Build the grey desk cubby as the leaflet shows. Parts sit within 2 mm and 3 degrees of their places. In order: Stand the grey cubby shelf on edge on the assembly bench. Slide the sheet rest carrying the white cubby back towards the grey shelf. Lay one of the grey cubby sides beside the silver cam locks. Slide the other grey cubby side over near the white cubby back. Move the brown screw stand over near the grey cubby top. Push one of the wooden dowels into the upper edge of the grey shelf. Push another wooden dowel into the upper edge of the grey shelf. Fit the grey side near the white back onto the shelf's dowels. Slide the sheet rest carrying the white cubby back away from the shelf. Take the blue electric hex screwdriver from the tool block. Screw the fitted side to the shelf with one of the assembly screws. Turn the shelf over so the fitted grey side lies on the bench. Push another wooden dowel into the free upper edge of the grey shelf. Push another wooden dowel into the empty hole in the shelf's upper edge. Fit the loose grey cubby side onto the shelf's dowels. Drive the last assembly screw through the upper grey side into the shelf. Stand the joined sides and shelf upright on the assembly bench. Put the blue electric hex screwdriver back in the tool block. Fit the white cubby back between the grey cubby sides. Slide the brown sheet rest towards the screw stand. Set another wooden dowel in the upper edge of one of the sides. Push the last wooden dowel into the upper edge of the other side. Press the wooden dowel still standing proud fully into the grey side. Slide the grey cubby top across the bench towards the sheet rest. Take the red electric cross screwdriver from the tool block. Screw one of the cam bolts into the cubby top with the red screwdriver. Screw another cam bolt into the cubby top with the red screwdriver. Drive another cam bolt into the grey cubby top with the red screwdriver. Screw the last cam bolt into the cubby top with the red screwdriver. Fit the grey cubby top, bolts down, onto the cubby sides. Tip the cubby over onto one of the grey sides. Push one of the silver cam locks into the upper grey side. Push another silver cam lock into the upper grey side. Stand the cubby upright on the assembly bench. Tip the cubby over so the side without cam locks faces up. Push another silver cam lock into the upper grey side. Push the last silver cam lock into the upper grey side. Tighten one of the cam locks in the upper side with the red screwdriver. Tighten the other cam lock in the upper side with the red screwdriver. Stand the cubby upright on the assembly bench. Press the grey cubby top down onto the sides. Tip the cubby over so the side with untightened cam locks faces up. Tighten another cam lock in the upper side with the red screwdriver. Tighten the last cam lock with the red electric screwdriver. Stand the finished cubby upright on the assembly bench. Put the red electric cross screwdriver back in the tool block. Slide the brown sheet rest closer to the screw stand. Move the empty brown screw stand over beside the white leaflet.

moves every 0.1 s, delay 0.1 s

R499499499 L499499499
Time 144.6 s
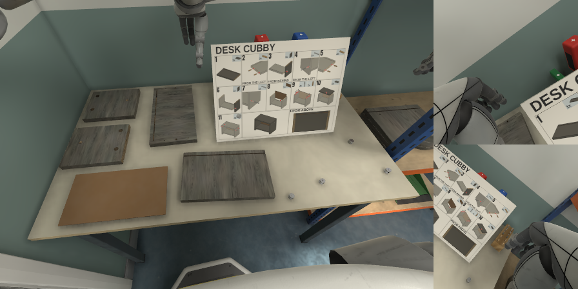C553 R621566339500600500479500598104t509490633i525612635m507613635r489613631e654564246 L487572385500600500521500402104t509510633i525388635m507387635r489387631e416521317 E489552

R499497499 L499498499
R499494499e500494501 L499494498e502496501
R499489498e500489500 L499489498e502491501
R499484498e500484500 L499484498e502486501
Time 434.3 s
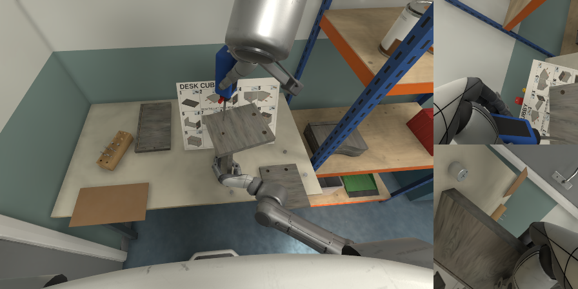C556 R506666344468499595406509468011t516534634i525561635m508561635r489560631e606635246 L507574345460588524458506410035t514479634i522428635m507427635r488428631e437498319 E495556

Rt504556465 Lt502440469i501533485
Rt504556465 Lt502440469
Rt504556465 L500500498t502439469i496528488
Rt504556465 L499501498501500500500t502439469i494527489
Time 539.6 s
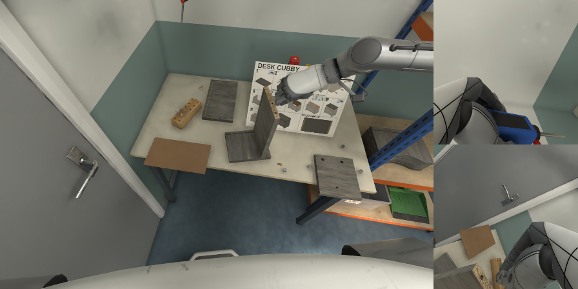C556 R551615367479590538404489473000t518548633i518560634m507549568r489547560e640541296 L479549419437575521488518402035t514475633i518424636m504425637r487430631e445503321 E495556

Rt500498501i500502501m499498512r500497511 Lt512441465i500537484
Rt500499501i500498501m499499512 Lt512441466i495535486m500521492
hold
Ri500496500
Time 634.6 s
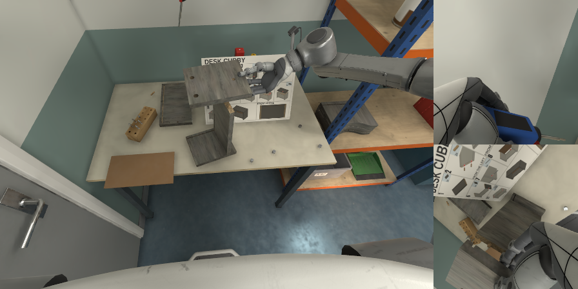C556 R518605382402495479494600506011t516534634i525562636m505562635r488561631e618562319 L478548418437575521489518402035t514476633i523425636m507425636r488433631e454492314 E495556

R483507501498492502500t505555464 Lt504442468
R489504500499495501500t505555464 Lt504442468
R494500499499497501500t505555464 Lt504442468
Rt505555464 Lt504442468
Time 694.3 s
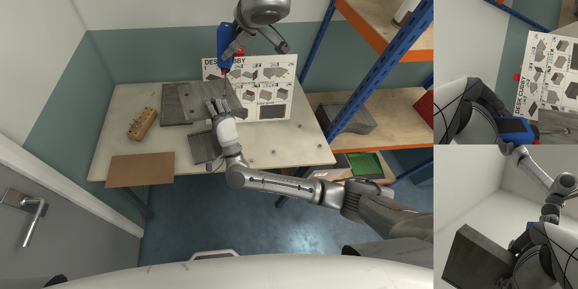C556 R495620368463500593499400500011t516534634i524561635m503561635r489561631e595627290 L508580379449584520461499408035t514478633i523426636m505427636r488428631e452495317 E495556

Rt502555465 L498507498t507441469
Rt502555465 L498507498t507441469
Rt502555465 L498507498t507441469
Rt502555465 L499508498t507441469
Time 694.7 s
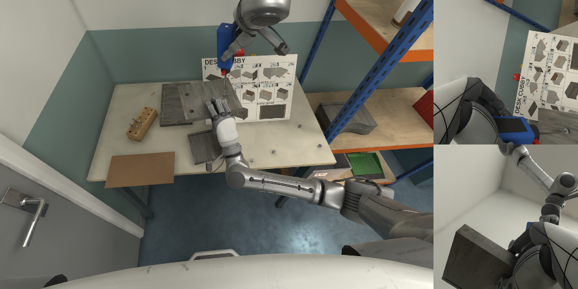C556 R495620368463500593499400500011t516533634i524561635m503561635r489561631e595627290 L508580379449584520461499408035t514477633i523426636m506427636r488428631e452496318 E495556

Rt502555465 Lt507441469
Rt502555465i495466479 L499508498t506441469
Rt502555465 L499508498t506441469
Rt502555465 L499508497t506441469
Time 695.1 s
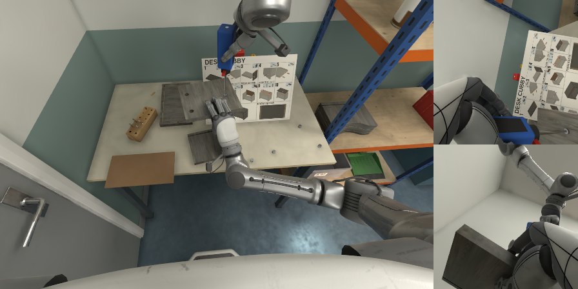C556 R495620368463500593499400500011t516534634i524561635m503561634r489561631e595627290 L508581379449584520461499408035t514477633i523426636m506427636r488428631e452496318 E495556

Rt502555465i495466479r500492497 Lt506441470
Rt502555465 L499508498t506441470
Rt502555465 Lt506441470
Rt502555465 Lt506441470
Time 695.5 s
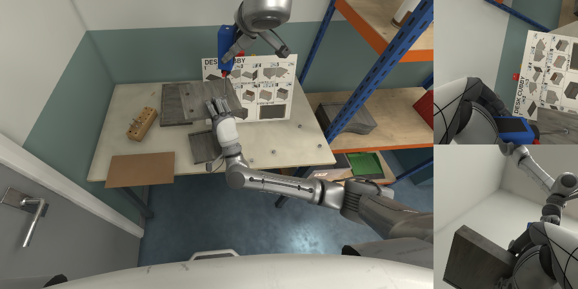C556 R495620368463500593499400500011t516533634i524561635m503561634r488561631e595627290 L509581379449584520461499408035t514477633i523426636m506427636r488428631e453496318 E495556

Rt502555465 L498508498t506441470
Rt502555465 L498508498t506441470
Rt502555465 Lt506441470
Rt502555465 L498508498t506441470
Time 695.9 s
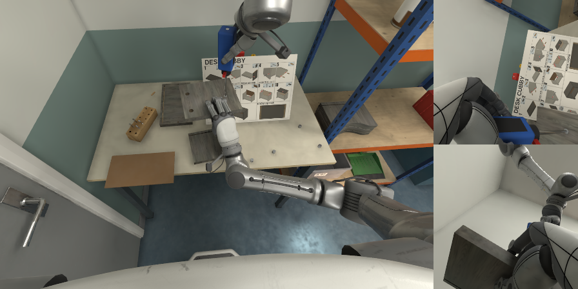C556 R495620368463500593499400500011t516533634i524561635m503561634r488561631e595627290 L509582379449584520462499408035t514477633i523426636m506427636r488428631e453496318 E495556

Rt502555465 Lt509441468
Rt502555465 L498508499t509441468
Rt502555465 Lt509441468i498538483
Rt502555465 L498509499t509441468
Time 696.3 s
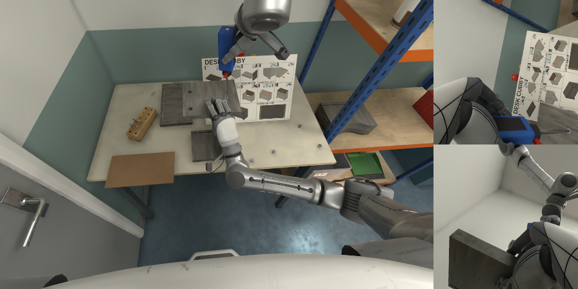C556 R495620369463500593499400500011t516533634i524560635m503561634r488561631e595627290 L509582379449584521460499408035t514478633i523425636m506427636r489428631e453496318 E495556

Rt502555465 Lt509441469
Rt502555465r500493497 Lt509441469
Rt502555465 Lt509441469
Rt502555465 L498508499t509441469
Rt502555465 Lt509441469
Rt502555465 Lt509441469
Rt502555465 L498509499t509441469
Rt502555465 Lt509441469
Rt502555465 Lt509441469
Rt502555465 Lt509441469
Rt502555465 Lt509441469
Rt502555465 L498508499t509441469
Rt502555465r501494498 L497505499t509441469
Rt502555465 L497501499t509441469
Rt502555465i495465478 L497498499t509441469
Rt502555465 L498493499t509441469
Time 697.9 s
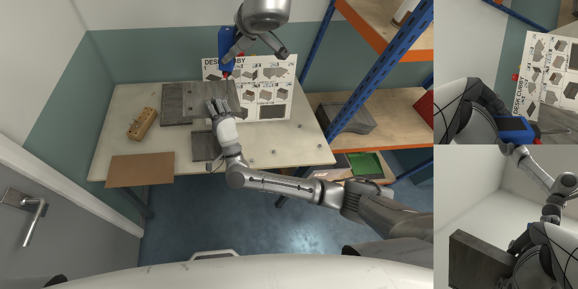C556 R495620368463500593499400500011t516533634i524560635m503561634r488561630e594627290 L509582379449584521460499408035t514478633i524425636m507427636r489428631e452496318 E495556

Rt502555465r500493497 L498485499t509441469
Rt502555465 L498477499t509441469i497537483
Rt503555465 L499475496t509440469i496536484
Rt503555465 L499477497t509440469
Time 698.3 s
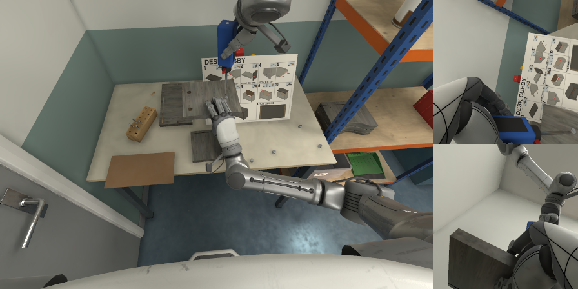C556 R495620368463500593499400500011t516533634i524560635m503561634r488561630e595627289 L508577378450584521459499409035t514478633i525426636m507427636r489428631e450494316 E495556

Rt503555465 L499485498t509440469
Rt503555465 L499494499t509440469
Rt503555465 Lt510440468m498519492
Rt503555465 Lt510440468
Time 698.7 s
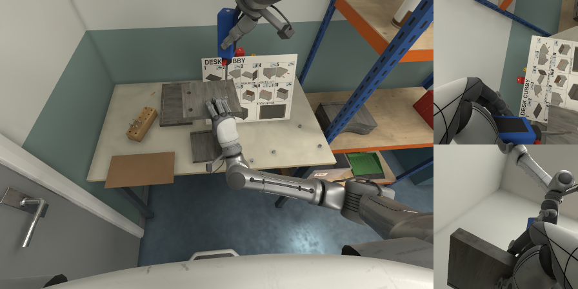C556 R495620368463500593499400500011t516533634i524560635m503561634r488561630e595627289 L508572378450584522458499409035t514478633i526427636m508427636r490427631e449491315 E495556

Rt503555465m503483492 Lt510440468
Rt503555465 Lt510440468
Rt503555465m500486493 L490494498t510440468
Rt503555465m496492497 L476486497500499500500t510440468
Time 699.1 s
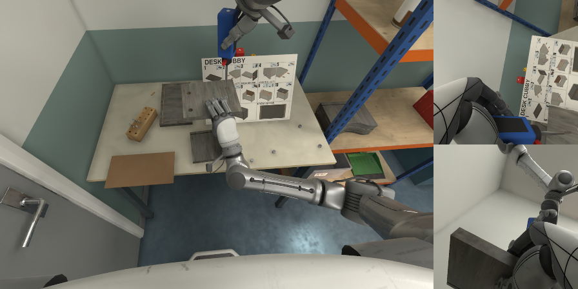C556 R495620368463500593500400500011t516533634i524560635m511561635r488561631e595627289 L508572378450584522458499409035t514478633i526427636m507427636r489427631e449491315 E495556

Rt503555465m496491497 L461482497501494500500t510440468
Rt503555465m498488494r500493497 L452486498501488500500t510440468
Rt503555465m498487494 L453493500501483501500t510440468
Rt503555465 L457499502500481501500t510440468
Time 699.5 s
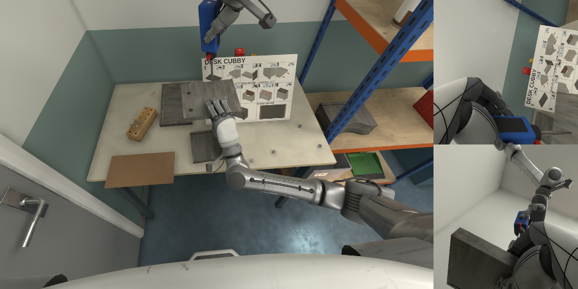C556 R495621368463500593500400500011t516534634i524561635m508562635r488561631e595627289 L495567378449584519465500406035t514478633i526427636m507427636r489427631e439487312 E495556

R508497501499499503500t503555465 L459502503500480502500t510440468
R520494503498500508500t503555465m499487494e510495500 L459503503501479502500t510440468
R531492505498500512500t503555465 L459502503501479502500t510440468
R535491506498500514500t503555465 L460502503501480501500t511440468
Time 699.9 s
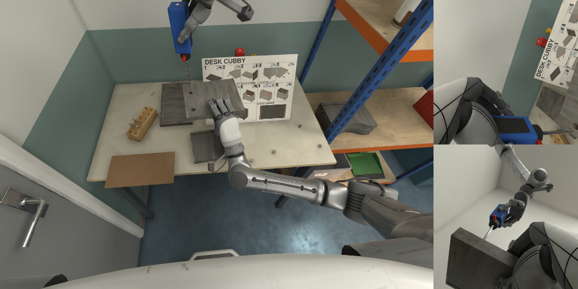C556 R498620368462500593504400502011t516534634i524560635m507562635r488562631e597626289 L477568379444583504493500400035t514478633i527427636m506427636r489427631e435487312 E495556

R536493506498501515500t503555465 L460503503501480501500t511440468e494506503
R535495505498502515500t503555465 L459503502501480502500t511440468e495507504
R534498504498502515500t503555465 L459502502501480502500t511440468e494508505
R534500504498501515500t503555465 L458503502501480501500t511440468i494536483e492510506
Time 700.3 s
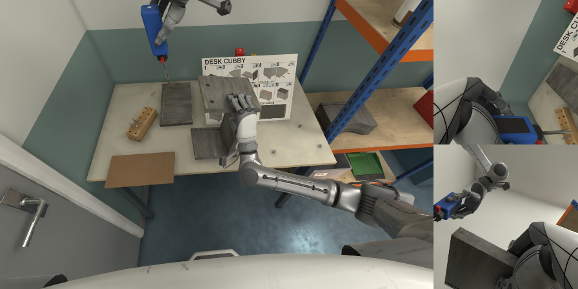C556 R513617371463495593524403505011t516534634i524560635m508562635r488562631e603625286 L461569380444582489521501402035t514478633i527427636m506427636r489427631e431489312 E495556

R534502504498501515500t503555465 L460502502501481501500t511440468
R535504503498502514500t503554465 L464502502501482502500t511440468
R535507502498502514500t503554465e506500492 L471501501500485501500t511440468
R534509502498502515500t502554465e505500493 L476501501500488501500t511440468
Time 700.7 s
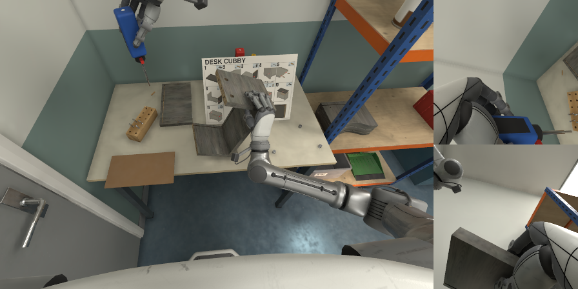C556 R528617374466491594543410507011t516534633i524561635m508562636r488563631e608624282 L445571380448582475547503412035t514478633i526427636m506427636r489427631e427492314 E495556

R533512501498501515500t502554465e503501493 L484499500501493501500t511440468
R532514500497501515500t502554466e502503491 Lt511440468i495536483
R531517500497501515500t502553466e501504491 Lt511440468
R529519500497501515500t502553466m498485493e500505492 Lt511440468
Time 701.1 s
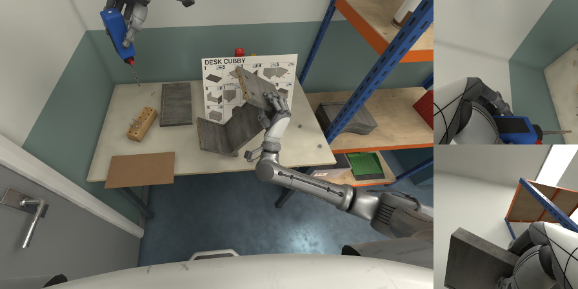C556 R542621376470486594560421508011t516535633i524561635m508563636r488564631e610624278 L438572381451581469557504418035t514478633i526427636m506427636r489427631e425494314 E495556

R528521500497501515500t502553466e499505492 Lt511440468
R527521501498501514500t502553466r501492497e498504493 Lt511440468
R526521501498501514500t502554466e497504494 Lt511440468
R525522500498501514500t502554466e496505494 Lt511440468
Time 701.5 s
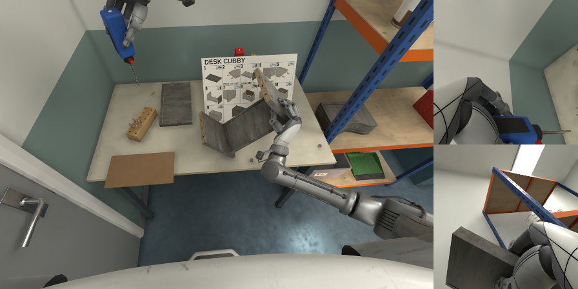C556 R555628377475483595576435509011t516534633i524561635m508562636r488562631e611625275 L438571381450581469557504418035t514478633i525427636m506427636r489427631e425494315 E495556

R524523499498501514500t502554466e495505495 Lt511440468
R523523499498501514500t502554466e495505496 L499498498t511440468
R522525499498501514500t502554466e494505497 Lt511440468
R521526500498501514500t502554466e493505498 Lt511440468
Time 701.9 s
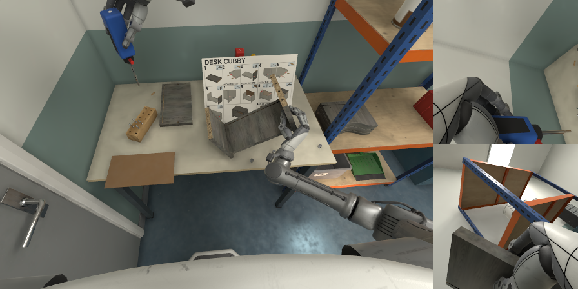C556 R566638377479481596587452509011t516534633i524561635m508562636r489562631e610627271 L438571381450581469557504418035t514478633i525427636m506427636r489427631e425494314 E495556

R520526501499500513500t502554466e493505499 Lt512440468
R519526501499500513500t502554466m498485493e493505500 Lt512440468
R517527500499500513500t502554466 Lt512440468
R515526500499500513500t502554466i495465478
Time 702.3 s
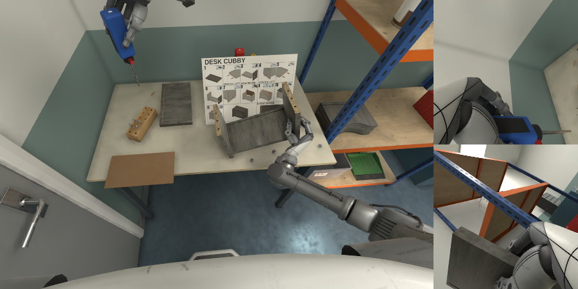C556 R576650378484479597595470509011t516534633i524561635m507562636r489562631e608629270 L438571381450581469557504418035t514478633i525427636m506427636r489427631e425494314 E495556

R512523500498500511500t502554466m499485492
R509518500499500508500t502554466
R506513499499500506500t502554466
R504510499499500505500t502554466
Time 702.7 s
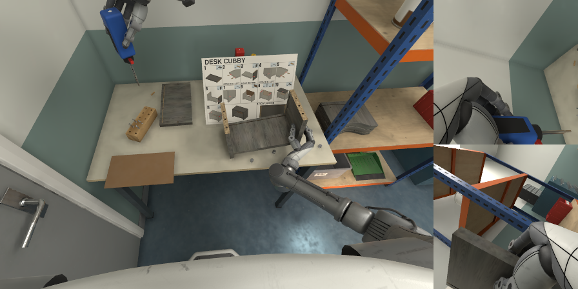C556 R582660378488479597598485509011t516534633i524561635m506562635r489562631e605631269 L438571381450581469557504418035t514478633i525427636m506427636r489427631e425493314 E495556

R503508499499500505500t502554466
R503508499500500505500t502554466
R503508499500500505500t502554466
R503508500500500504500t502554466e495500506
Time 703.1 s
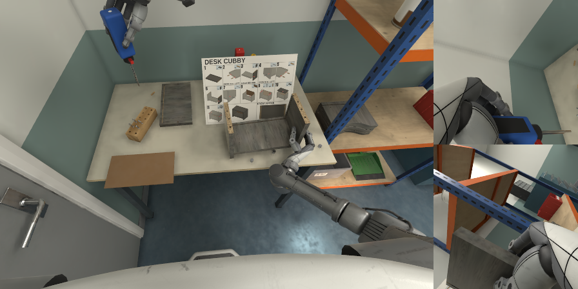C556 R584665379489479597599493509011t516534633i524561635m506562635r489562631e604632269 L438571381450581469557504418035t514478633i525427636m506427636r489427631e425493314 E495556

R503508500500500504500t502554466e496500506
R503507499500500504500t502554466e496500505
R502504498t502554466
R500500499t502554466
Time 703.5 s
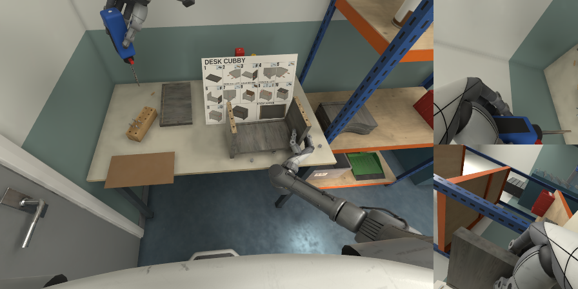C556 R586669379490479597600498509011t516534633i524561635m506562635r489562631e602632270 L438571381450581469557504418035t514478633i525427636m506427636r489427631e425493314 E495556

Rt502554466
Rt502554466
Rt502554466
Rt502554466
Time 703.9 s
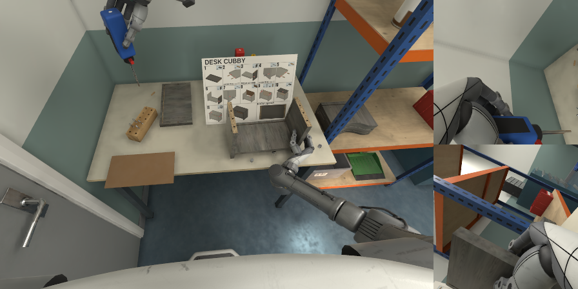C556 R586670379491479597600499509011t516534633i524561635m506562635r489562631e602632270 L438572381450581469557504418035t514478633i525427636m506427636r489427631e425494315 E495556

R499498499t502554466
Rt502554466i494464477m500484492
Rt502554466r500494498
Rt502554466m499485492
Rt502554466i494465478m498486493
Rt502554466r500493498
Rt502554466
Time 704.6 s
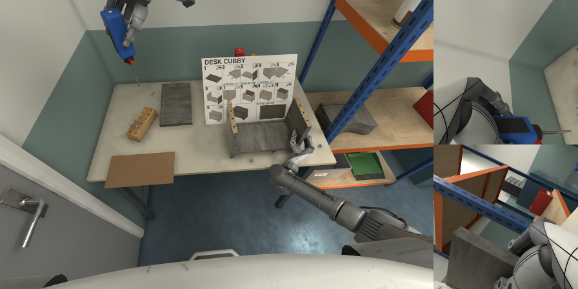C556 R586670379491479597600499509011t516534633i525561635m508562635r488562631e602632270 L438572381450581469557504418035t514478633i525427636m506427636r489427631e425494314 E495556

Rt502554467
R499498499t502551471i494467481m498487494
Rt498525491i498484493m499494497r500497499
Rt500500499i500501500m499500500r500501500
Rt500500499m500501500
Rt500500499i499501500m500501500r500501500
Rr500501500
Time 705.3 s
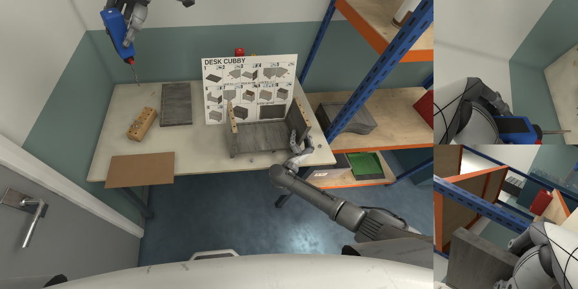C556 R587670379491479597600499509015t516532633i525563636m508563636r488563631e602632270 L438571381450581469557504418035t514478633i525427636m506427636r489427631e425494314 E495556

Rt500499500i500501500m500502500r500502500
Rt499496500i500505499m500506499r500506500
Rt499494501i500510499m500511499r500509500
Rt499493501i500513500m499511500r500511500
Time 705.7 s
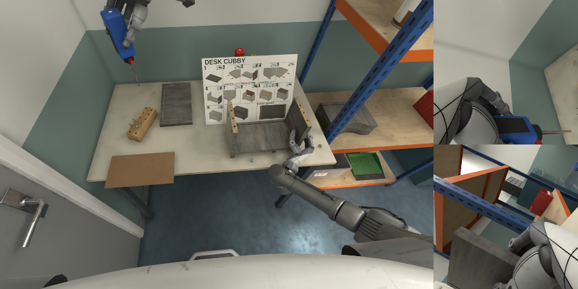C556 R586670379491479597600499509021t515529633i525566635m509567635r488567631e602632270 L438572381450581469557504418035t514478633i525427636m506427636r489427631e425494315 E495556

Rt499492500i500512500m498510500r500511500
Rt499493500i500509500m498508500r500510500
Rt499496500
hold
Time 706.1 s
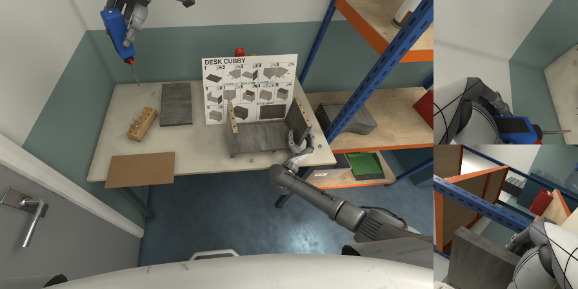C556 R586670379491479597600499509043t514521634i525581635m507580635r488581632e602632270 L438572381450581469557504418035t514478633i525427636m506427636r489427631e425494315 E495556

hold
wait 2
R501502485
R502505471
R503507459
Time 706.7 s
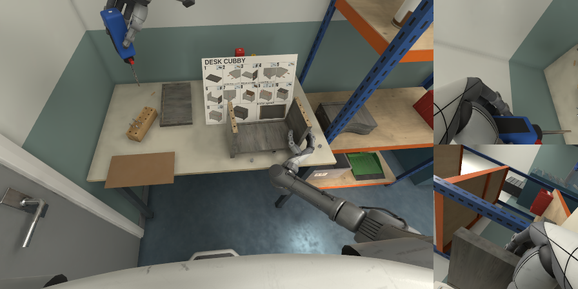C556 R587670378491479597600499509046t514520634i525582635m506582635r488583632e603632269 L438572381450581469557504418035t514478633i525427636m506427636r489427631e425494314 E495556

R503505454e512500472
R504500451e516497470
R504493453e518495468
R503489457e517493469
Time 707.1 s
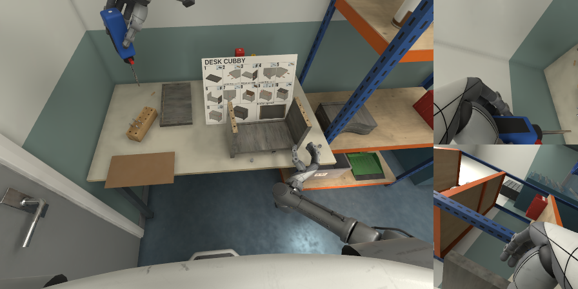C556 R588672360491479597600499509046t514520634i525582635m506582635r488583632e608632256 L438571381450581469557504418035t514478633i525427636m506427636r489427631e425494315 E495556

R503488461e515492473
R502490467e512493478
R501492474
R501494485
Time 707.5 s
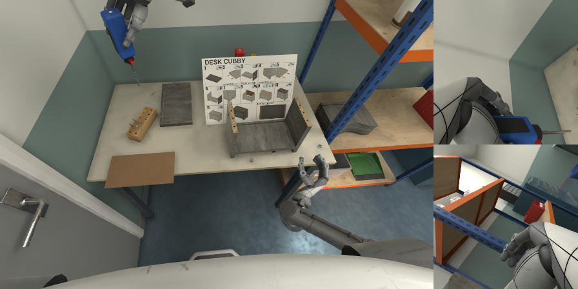C556 R590669344491480597600499509046t514520634i525582635m506582635r488583632e615629244 L438572381450581469557504418035t514478633i525427636m506427636r489427631e425494315 E495556

R500497494
hold
hold
hold
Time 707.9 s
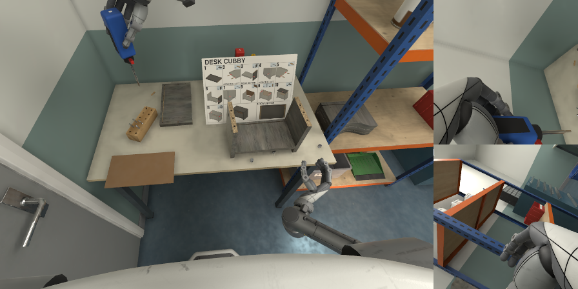C556 R590667340491479597600499509046t514520634i525582635m506582635r488583632e616628242 L438571381450581469557504418035t514478633i525427636m506427636r489427631e425494315 E495556

hold
B504500496
B511500489
B519500481
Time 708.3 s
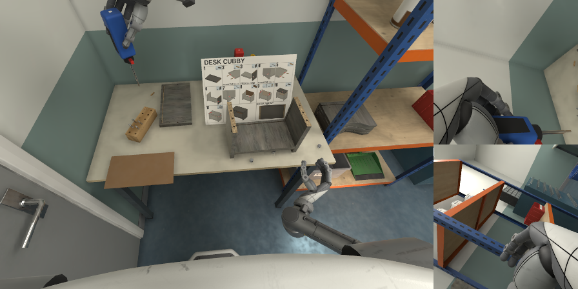C556 R590667341491478597600499509046t514520634i525582635m506582635r488583632e617629243 L438571381450581470557504418035t514478633i525427636m506427636r489427631e425494315 E495556

L500501503499500500500 B526499473
B534498466
B541498459
B546498454
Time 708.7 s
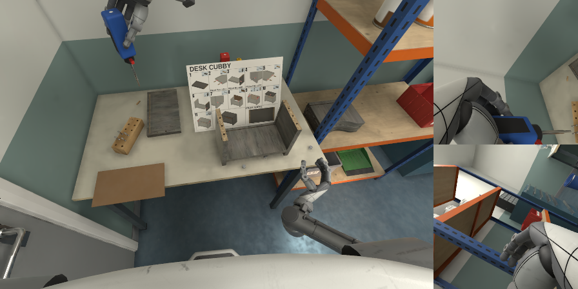C556 R590667341491479597600499509046t514520634i525582635m506582635r488583632e616629242 L438572382450581469557503418035t514478633i525427636m506427636r489427631e425495313 E495556

B550497449
B553497446
B556497443
B557497442
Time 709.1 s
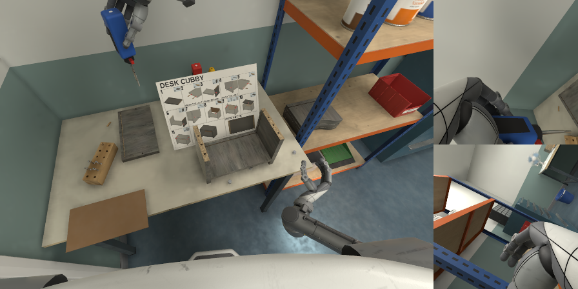C556 R590667341491479597600499509046t514520634i525582635m506582635r488583632e616629241 L438572381450581469557503418035t514478633i525427636m506427636r489427631e424494311 E495556

B558496441
B557496443
B555497444
B551497448
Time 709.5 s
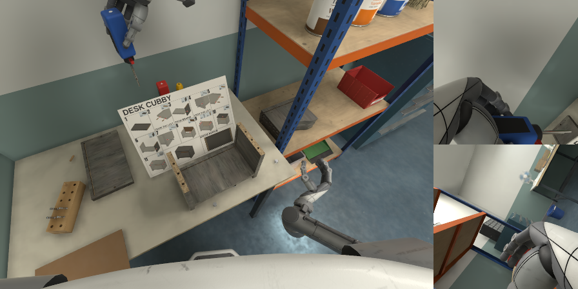C556 R590667340491479597600499509046t514520634i525582635m506582635r488583632e617628241 L438572381450581469557503418035t514478633i525427636m506427636r489427631e424494310 E495556

B546497453
B541498458
B535499464
B528499471
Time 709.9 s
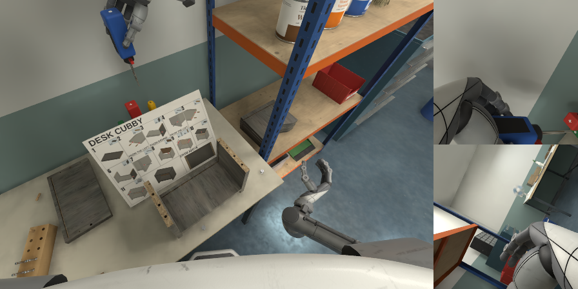C556 R590667340491479597600499509046t514520634i525582635m506582635r488583632e616628240 L438572380450581469557503418035t514478633i525427636m506427636r489427631e424494311 E495556

B521499479
B513500487
hold
hold
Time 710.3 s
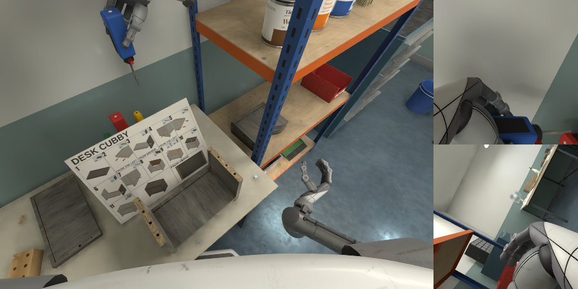C556 R590667340491479597600499509046t514520634i525582635m506582635r488583632e616628240 L438572380450581469557503418035t514478633i525427636m506427636r489427631e425494313 E495556

L498499498
L500509510500498499500
L500521523500495499500
L500530528499494499500
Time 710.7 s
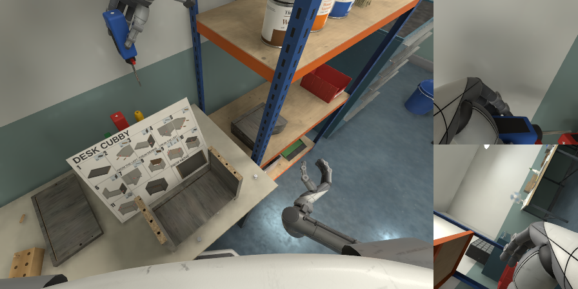C556 R590667341491478597600499509046t514520634i525582635m506582635r488583632e617629243 L438574384452581468559503419035t514478633i525427636m506427636r489427631e426496317 E495556

L500535525500495499500
L500538517500496500500
L499539510501498500500
L499540503501499500500
